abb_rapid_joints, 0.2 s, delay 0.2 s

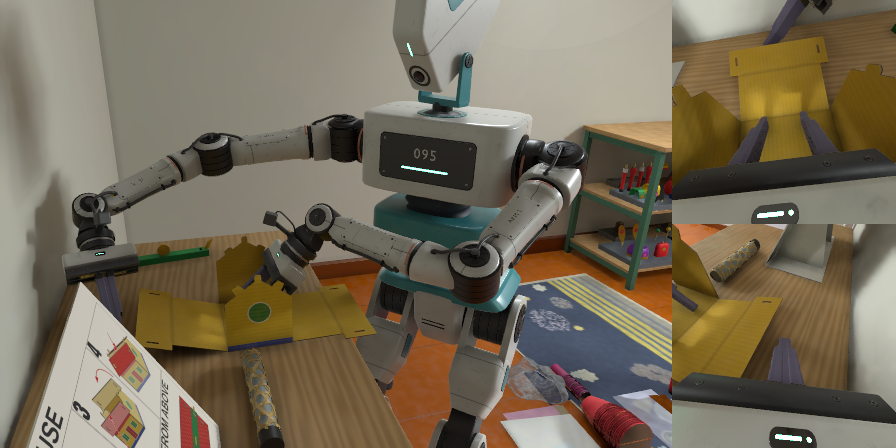R joints 82 53 -99 43 -31 67 -89, 625 -382 29, 36 65 -67, 88 -48 0, 0. L joints 65 -9 -86 87 -152 69 57, 458 -250 19, 53 -48 -70, -67 -74 0, 60. Torso joints 256. Base. Camera 1148 394 579, -80 -48 -36, -52 86 1
T_ROB_R: MoveAbsJ [82.4,53.2,-99.5,43.3,-31.4,67.2,-88.7], vmax, fine, tool0;
T_ROB_R: g_MoveTo 0.0;
T_ROB_L: MoveAbsJ [65.4,-9.1,-86.0,87.4,-151.7,69.1,57.1], vmax, fine, tool0;
T_ROB_L: g_MoveTo 59.5;
Set_torso [256.3];
Set_base [0.0,0.0,0.0];

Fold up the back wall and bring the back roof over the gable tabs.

T_ROB_R: MoveAbsJ [83.1,57.3,-100.1,51.9,-32.7,62.8,-85.9], vmax, fine, tool0;
T_ROB_L: MoveAbsJ [65.3,-9.1,-86.1,87.1,-151.5,69.0,56.9], vmax, fine, tool0;
T_ROB_L: g_MoveTo 59.6;
Set_base [-0.1,0.0,0.0];
